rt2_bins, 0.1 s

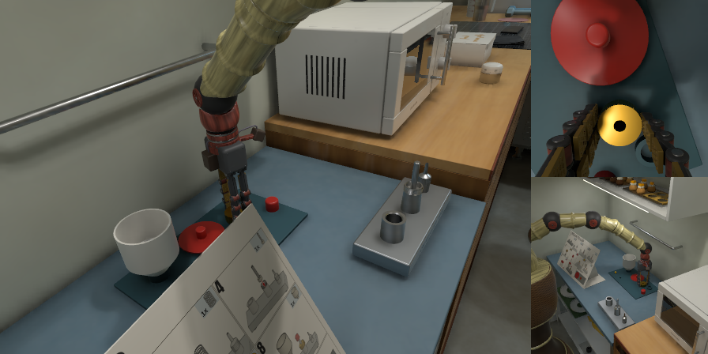R 673 -444 33, 0 0 -100, 81 -58 0, 47. Base. Camera 339 135 524, 34 -78 -53, -93 -35 -8

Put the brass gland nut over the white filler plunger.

0 128 127 133 128 128 128 171 128 128 128
